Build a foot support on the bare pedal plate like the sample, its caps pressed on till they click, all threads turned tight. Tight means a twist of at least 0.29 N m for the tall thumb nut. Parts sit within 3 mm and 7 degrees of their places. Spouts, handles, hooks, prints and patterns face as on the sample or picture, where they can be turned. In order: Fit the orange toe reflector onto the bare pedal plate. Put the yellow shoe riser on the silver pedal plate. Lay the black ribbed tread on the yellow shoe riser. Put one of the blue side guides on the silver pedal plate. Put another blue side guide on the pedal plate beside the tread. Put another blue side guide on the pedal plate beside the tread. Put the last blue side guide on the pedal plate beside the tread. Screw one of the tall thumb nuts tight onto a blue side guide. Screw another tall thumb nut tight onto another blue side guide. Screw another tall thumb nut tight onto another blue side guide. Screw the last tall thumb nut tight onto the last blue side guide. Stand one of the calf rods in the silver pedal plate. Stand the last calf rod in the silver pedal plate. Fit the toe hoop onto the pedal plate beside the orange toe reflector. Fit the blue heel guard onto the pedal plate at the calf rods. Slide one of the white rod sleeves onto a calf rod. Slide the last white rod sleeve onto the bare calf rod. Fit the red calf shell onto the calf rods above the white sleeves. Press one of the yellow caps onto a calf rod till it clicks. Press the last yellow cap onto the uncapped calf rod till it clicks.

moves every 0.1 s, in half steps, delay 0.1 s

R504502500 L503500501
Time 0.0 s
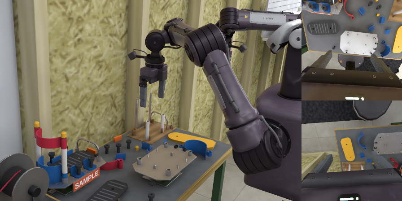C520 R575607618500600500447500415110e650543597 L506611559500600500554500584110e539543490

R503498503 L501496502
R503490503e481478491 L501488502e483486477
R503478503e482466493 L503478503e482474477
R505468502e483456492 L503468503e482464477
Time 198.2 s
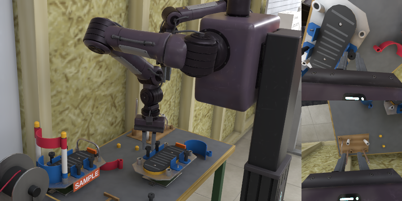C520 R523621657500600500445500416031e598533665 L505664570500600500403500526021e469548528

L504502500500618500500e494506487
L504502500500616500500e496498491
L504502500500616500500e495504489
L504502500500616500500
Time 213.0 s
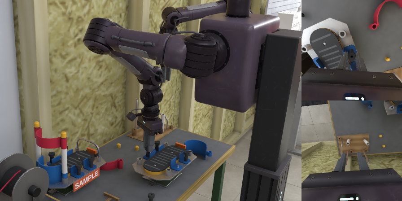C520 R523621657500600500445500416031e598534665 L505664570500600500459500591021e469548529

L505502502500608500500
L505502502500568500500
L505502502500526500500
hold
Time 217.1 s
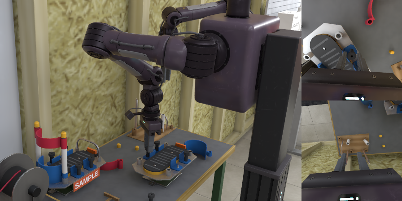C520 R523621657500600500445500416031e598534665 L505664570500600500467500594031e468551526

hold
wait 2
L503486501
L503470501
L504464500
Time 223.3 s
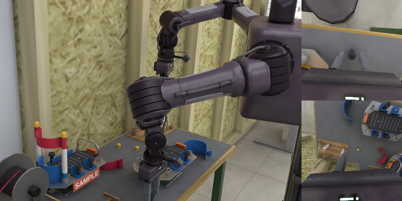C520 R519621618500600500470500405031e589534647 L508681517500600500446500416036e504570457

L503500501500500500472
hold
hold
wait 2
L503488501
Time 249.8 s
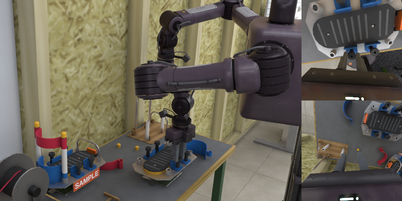C520 R519621618500600500470500405031e589534647 L533664552501600500582499558022e506570491

L503500501501616502500
L503500501501616502500
L503502501501616502500e494458496
L503502501501618502500
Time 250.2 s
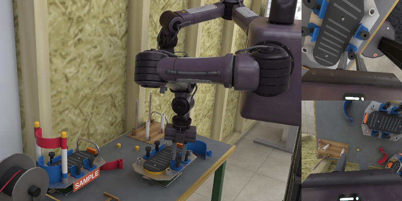C520 R519621618500600500470500405031e589534647 L533664552500600500596500473022e506562495

L501502502501618502500
L501500502503616501500e500460500
L501500502502616499500
L501500502502616499500
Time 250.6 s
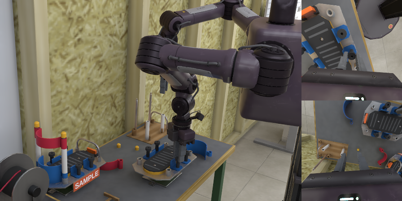C520 R519621618500600500470500405031e589534647 L533664552500600500540500408022e507554499

L501500502503616501500e507458506
L501500502503616501500
L502500504502618499500
L502500504502618499500e500478496
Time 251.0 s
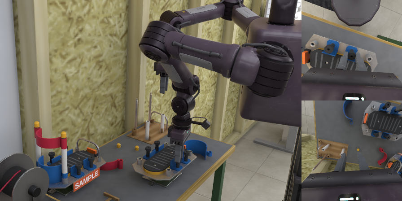C520 R519621618500600500470500405031e589534647 L533664552500600499455499411022e510545504

L502500504502616499500e491494484
L502500504502616499500e490496482
L502500504502616499500e490498482
L502500504501618497500e489498481
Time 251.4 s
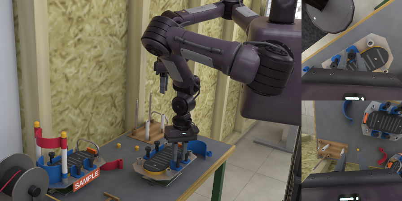C520 R519621618500600500470500405031e589534647 L533664551499600500402499479022e512542506

L503500503501618497500e489502481
L503500503501616497500e489500481
L503500503501616497500e489496481
L503500503499616498500e490500482
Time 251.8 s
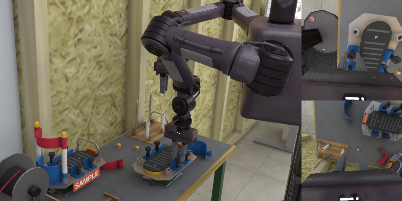C520 R519621618500600500470500405031e589534647 L533664552499600500422499562022e512542506

L503502503499616498500e487506480
L503500503499618498500e495496489
L503500503499610498500
L503500503499568498500
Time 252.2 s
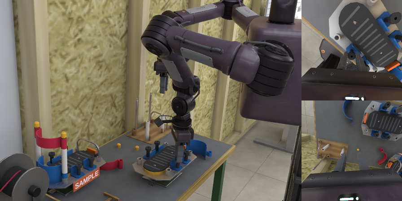C520 R519621618500600500470500405031e589534647 L533664552500600501498499600022e512541506

hold
hold
hold
L503500501498500501510
L503500501498500501509
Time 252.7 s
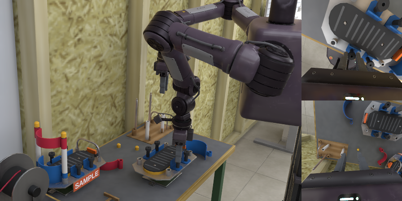C520 R519621618500600500470500405031e589534647 L533664552500600500518500598022e514539508

hold
hold
hold
hold
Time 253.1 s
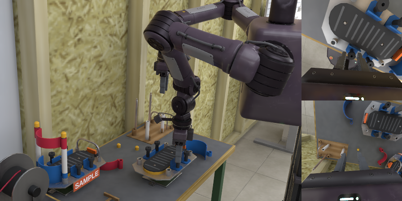C520 R519621618500600500470500405031e589534647 L533664552500600500518500598031e514539508

L503502501500474500500
L503502503500426500500
L503502501500394500500
L503502501500386500500
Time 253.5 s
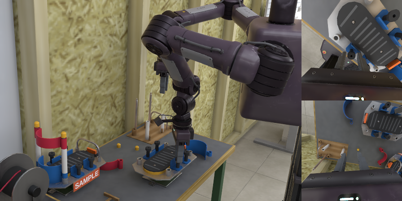C520 R519621618500600500470500405031e589534647 L533664552500600500482500598031e512541507

L503502501500384500500
L503502501500382500500
L503502501500384500500
L503502501500384500500
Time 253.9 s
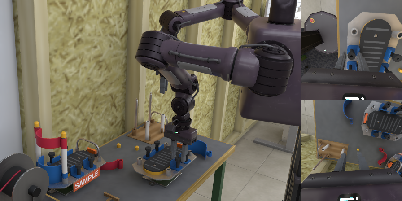C520 R519621618500600500470500405031e589534647 L533664552500600500412500548031e508550501

L503502503500384500500
L503502503500384500500
L503502501498384501500
L503500501498384501500e493532468
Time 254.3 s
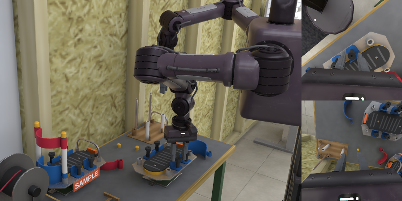C520 R519621618500600500470500405031e589534647 L533664552500600501407500463031e506560496

L503500501500384500500
L503502501500384500500e493526468
L503504501500384500500e493506479
L503502503500384500500
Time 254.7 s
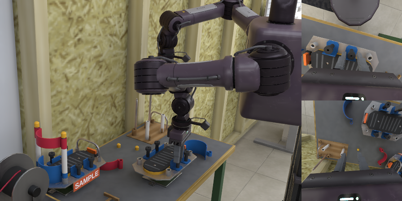C520 R519621618500600500470500405031e589534647 L533664552500600501470501404031e506567492

L503500503498384501500e495500483
L504502500497382499500e494492485
L503500501500382500500e495496483
L503502501500384500500e494498481
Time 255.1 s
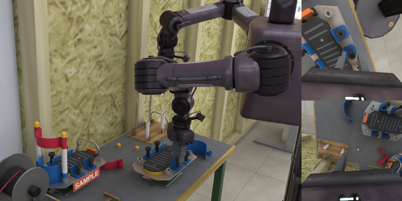C520 R519621618500600500470500405031e589534647 L533664552500600500564500423031e506567492

L503502501500384500500e494500481
L503502501500384500500e495502483
L503500501500384500500e494502481
L503500503500384500500e494494485
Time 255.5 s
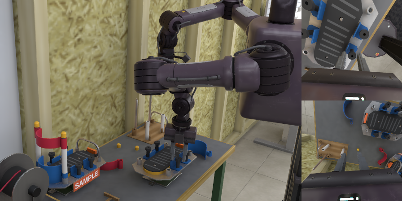C520 R519621618500600500470500405031e589534647 L533664552500600501599500490031e506567492

L503502503499384498500
L504502500499382498500e497522473
L502502499498408501469
L503502501498458501500
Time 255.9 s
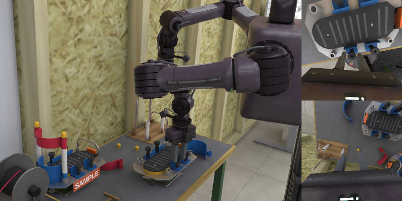C520 R519621618500600500470500405031e589534647 L533664552500600500572500569031e506569492

L503502503500490500500
L503500503
hold
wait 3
L503500501500548500500
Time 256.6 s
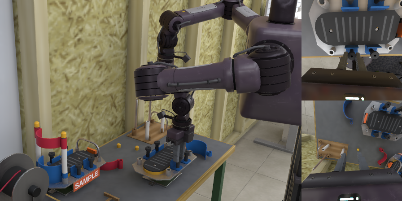C520 R519621618500600500470500405031e589534647 L533664552500600500565500576022e506571491

L503500501500598500500
L503500501500616500500e491464495
L503500501500616500500
L503500501500616500500e492458497
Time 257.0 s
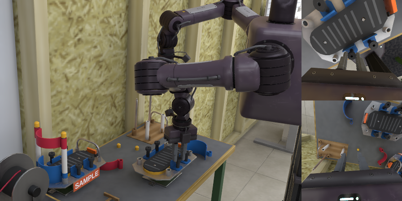C520 R519621618500600500470500405031e589534647 L533664552500600500599500517022e506564494

L503500501500616500500
L503500501500616500500
L503500501502616499500e497458499
L501500502502618499500
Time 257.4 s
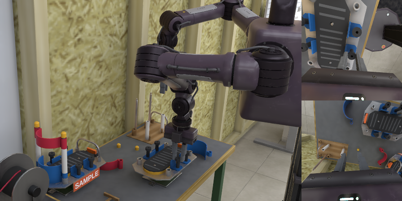C520 R519621618500600500470500405031e589535647 L533664552500600500583500444022e506558497

L501500502500618500500
L501500502500616500500
L503500501500616500500e504458505
L503500503500616500500
